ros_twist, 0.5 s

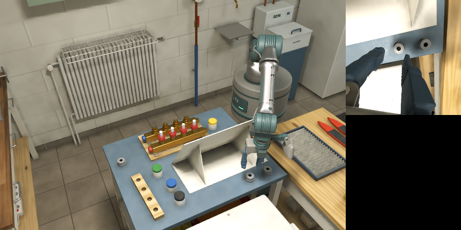R 483 529 962, -3 -5 -100, -85 52 0, 45. Base. Camera 1176 1174 1973, -34 -70 -63, -88 47 -5

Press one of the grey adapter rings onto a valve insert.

twist: {linear: {x: -0.015, y: -0.002, z: -0.078}, angular: {x: 0.07, y: -0.04, z: 0.02}}
gripper: {position: 0.045}
cmd_vel: {linear: {x: 0.000, y: 0.000}, angular: {z: 0.000}}
